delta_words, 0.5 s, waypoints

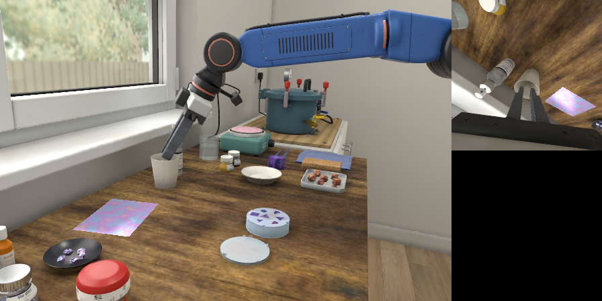R -134 225 816, -48 87 8, 16 18 -97, 17. Camera 314, 1 26 97, 100 -4 0

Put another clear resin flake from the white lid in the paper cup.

R right 1 down 3 tipaway 0 close 1
